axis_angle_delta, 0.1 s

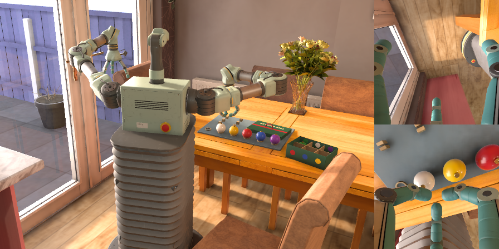R 388 -288 894, 0 -1 -100, -93 -36 0, 18, tips 0 -17 133, 15 9 133, -14 8 133. L 520 393 1043, 0 0 -100, 0 -100 0, 142, tips 0 82 147, 71 -41 147, -71 -41 147. Base. Camera -1516 -424 1619, 91 17 -38, 19 -98 1

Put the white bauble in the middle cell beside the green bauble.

right position: 1.0 3.0 -1.7; rotation: 0.41 -0.08 0.91 0.9; gripper: 1.8; thumb: 0.0 0.0 0.0; index: 0.0 0.0 0.0; middle: 0.0 0.0 0.0
left position: 0.0 0.0 0.0; rotation: -0.99 0.04 0.12 0.1
base: 0.0 0.0 0.0
